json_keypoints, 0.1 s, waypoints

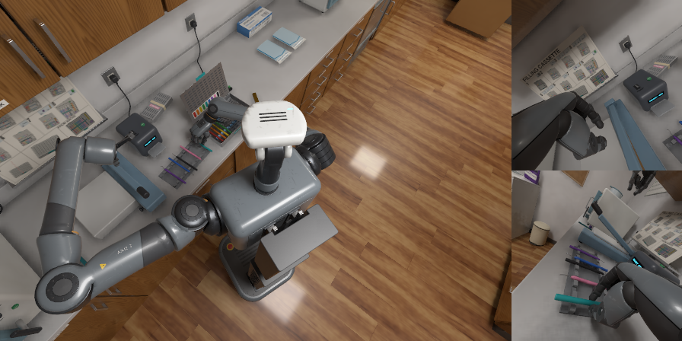R 548 28 35, -9 18 -98, -4 98 18, 0, tips 16 35 123, 24 55 125, 6 44 67, -13 40 59. L 459 369 313, 0 -1 -100, -90 -43 0, 5, tips 16 -31 123, 25 -61 125, 6 -44 75, -13 -40 67. Base. Camera -150 187 1121, 36 -26 -90, -52 -85 4
{"right": {"points": [558.3, 6.8, 153.0, 547.9, 18.4, 33.6, 547.2, 38.1, 37.3], "thumb": [16.2, 35.1, 122.9], "index": [24.2, 55.4, 124.7], "middle": [5.6, 43.9, 66.9], "ring": [-13.3, 40.3, 58.9]}, "left": {"points": [458.6, 369.2, 432.7, 447.5, 363.3, 312.7, 469.8, 373.8, 312.7], "thumb": [16.5, -31.1, 123.5], "index": [24.8, -61.0, 125.0], "middle": [5.6, -43.5, 74.7], "ring": [-13.1, -40.1, 66.6]}, "base": [0.0, 0.0, 0.000]}

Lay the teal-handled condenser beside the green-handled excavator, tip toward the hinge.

{"right": {"points": [588.5, -71.0, 180.7, 577.7, -60.3, 61.2, 577.1, -39.7, 64.9], "thumb": [17.1, 41.7, 121.1], "index": [23.3, 47.9, 122.0], "middle": [5.6, 44.9, 63.0], "ring": [-13.3, 41.3, 57.7]}, "left": {"points": [458.4, 368.2, 432.9, 447.7, 362.5, 312.9, 469.3, 372.7, 312.9], "thumb": [16.5, -30.9, 123.4], "index": [24.7, -61.1, 125.0], "middle": [5.6, -43.6, 73.5], "ring": [-13.1, -40.1, 66.7]}, "base": [0.2, 0.0, 0.001]}
